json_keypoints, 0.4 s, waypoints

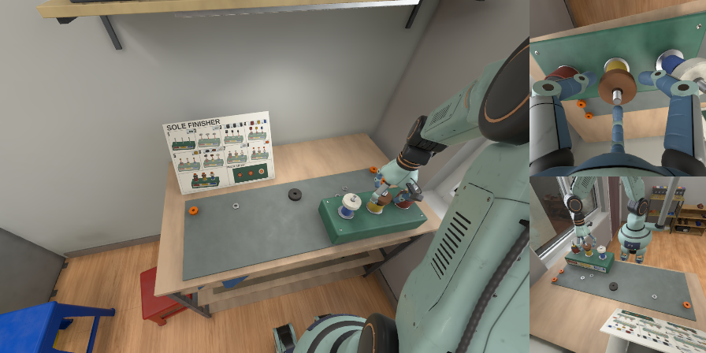R 351 -274 976, 0 1 -100, 64 77 0, 67, tips 0 -42 144, 36 21 144, -36 21 144. Base. Camera 48 194 1534, 63 -13 -76, -21 -98 0
{"arm": {"points": [351.1, -274.6, 1095.8, 323.1, -307.0, 975.6, 378.4, -240.3, 976.0], "thumb": [0.0, -41.6, 144.0], "index": [35.7, 20.5, 144.0], "middle": [-35.6, 20.7, 143.6]}, "base": [0.0, 0.0, 0.000]}

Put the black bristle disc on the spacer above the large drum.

{"arm": {"points": [367.0, -251.2, 1149.0, 339.5, -284.1, 1028.8, 394.3, -216.7, 1029.2], "thumb": [0.0, -41.1, 143.7], "index": [35.3, 20.2, 144.3], "middle": [-35.9, 20.9, 143.6]}}
